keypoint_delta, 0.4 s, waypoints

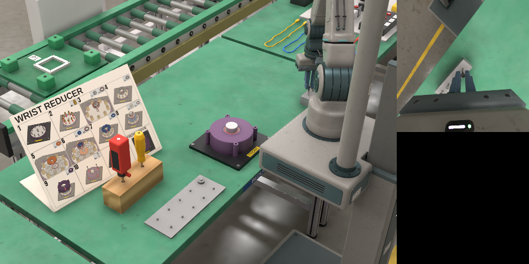R 397 1073 1747, 0 100 0, -99 0 -13, 10. Base. Camera 1152, 0 59 81, 100 0 0

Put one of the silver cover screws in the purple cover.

R484472493490499499509500502 B500500500
